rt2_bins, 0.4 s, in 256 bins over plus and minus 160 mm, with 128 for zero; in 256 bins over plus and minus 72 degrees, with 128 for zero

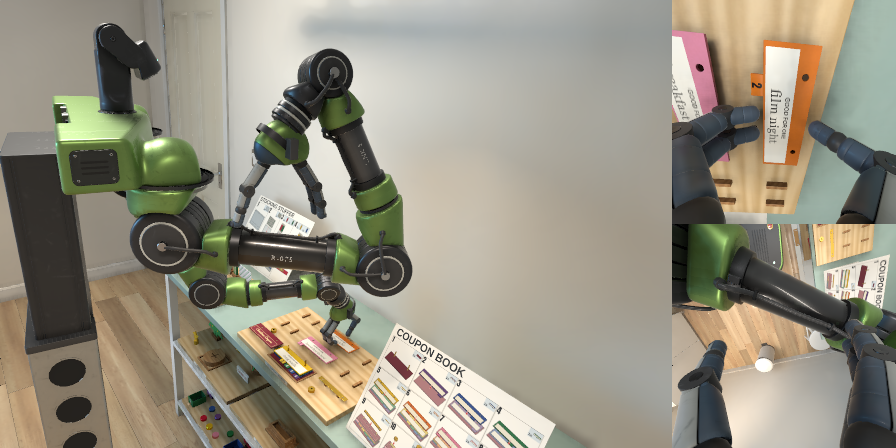R 232 -344 1450, 0 0 -100, 100 0 0, 126, tips 0 -75 146, 12 74 147, -12 74 147. L 630 37 832, 0 0 -100, 99 15 0, 48, tips 0 33 130, 12 -32 130, -12 -32 131. Base. Camera -65 -999 1707, 50 79 -35, 86 -51 6

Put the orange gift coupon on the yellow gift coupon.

0 128 128 128 128 128 128 0 128 128 128 128 128 128 128 128 128 128 128 127 128 128 128 163 128 126 128 128 130 128 128 130 128 128 128 128
